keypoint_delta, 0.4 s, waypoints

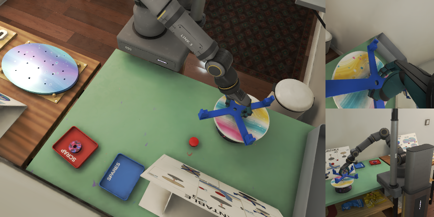R 272 720 393, 0 100 1, 86 1 -52, 43, tips 13 13 105, 17 68 105, 4 69 105. Base. Camera 851, 3 88 47, 100 -3 0

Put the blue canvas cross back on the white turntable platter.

R535507495514500490491499508t503530491i500476495m500492499 B500500500
